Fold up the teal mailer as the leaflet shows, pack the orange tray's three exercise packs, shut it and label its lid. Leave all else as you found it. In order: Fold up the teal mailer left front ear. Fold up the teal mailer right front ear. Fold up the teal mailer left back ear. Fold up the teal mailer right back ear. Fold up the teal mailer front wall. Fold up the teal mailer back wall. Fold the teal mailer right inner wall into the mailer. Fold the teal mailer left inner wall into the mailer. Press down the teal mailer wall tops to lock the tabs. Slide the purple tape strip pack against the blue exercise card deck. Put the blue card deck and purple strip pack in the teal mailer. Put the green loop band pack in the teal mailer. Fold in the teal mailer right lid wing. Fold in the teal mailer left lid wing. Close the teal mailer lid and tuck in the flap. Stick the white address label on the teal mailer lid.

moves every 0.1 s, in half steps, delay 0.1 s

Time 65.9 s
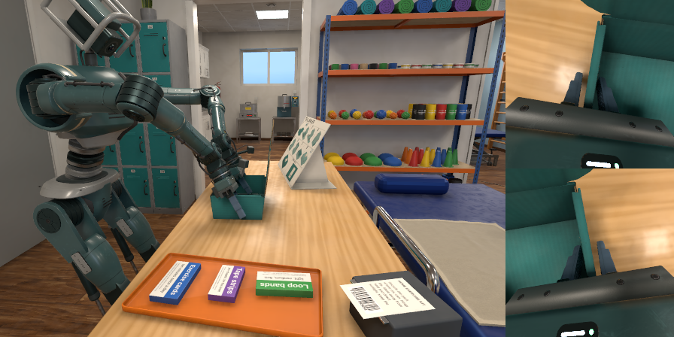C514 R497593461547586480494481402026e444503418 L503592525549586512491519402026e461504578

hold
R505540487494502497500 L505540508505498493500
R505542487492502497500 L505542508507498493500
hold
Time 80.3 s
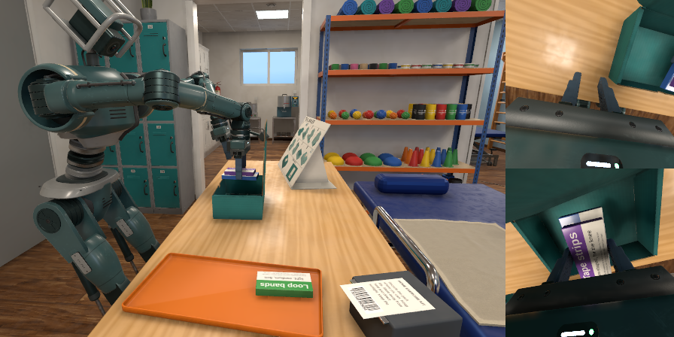C514 R495570496499600500485500401058e449498437 L482563543526597498492500400030e444487611

R507504546500490498500
R506502536
R504502520
hold
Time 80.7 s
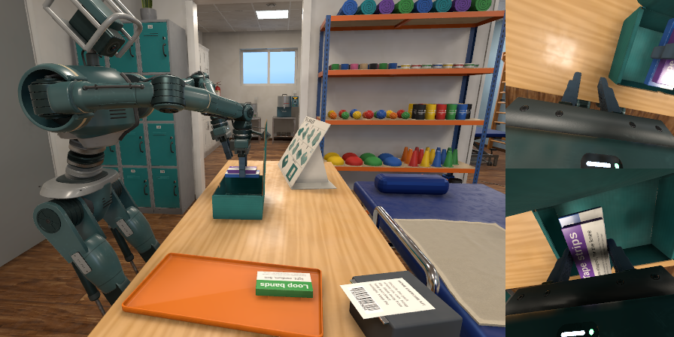C514 R496571505500600500492500400058e450500447 L482563543526597498492500400030e444487611

hold
R500498500
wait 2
R498526498
R498552496
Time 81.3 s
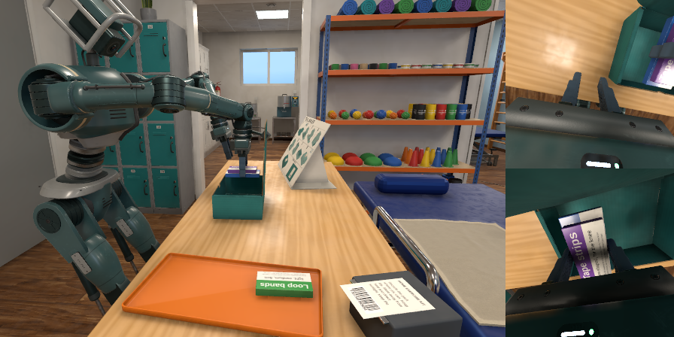C514 R496571505500600500492500400058e450500448 L482563543526597498492500400030e444487611

R498568496
R498566496
R498564498
R498558500
